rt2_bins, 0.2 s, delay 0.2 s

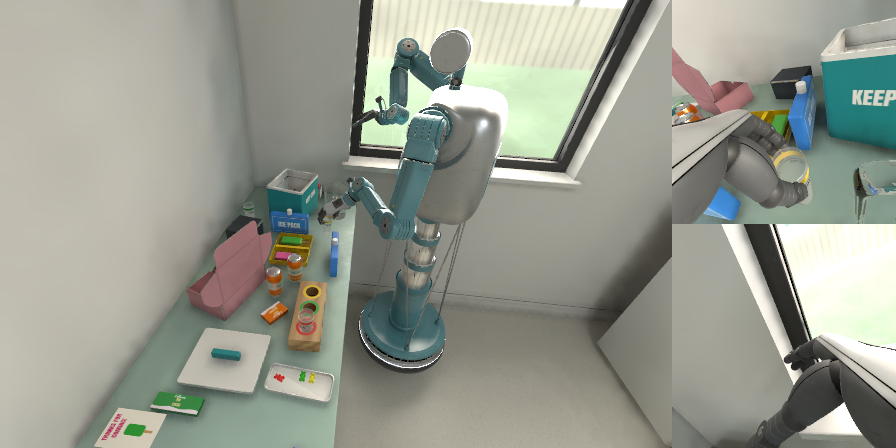R 433 -126 425, 85 24 -47, 28 -96 0, 96, tips 15 -12 123, 21 106 124, 4 106 125. L 391 184 87, 35 -20 -91, -50 -87 0, 40, tips 15 -18 125, 21 -73 125, 4 -73 125. Base. Camera -176 1150 837, 39 -72 -57, -86 -50 4

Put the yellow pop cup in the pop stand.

0 128 128 128 128 128 128 0 128 128 128 128 128 128 128 128 128 126 131 156 128 128 132 189 128 128 128 128 128 128 128 128 128 128 128 128
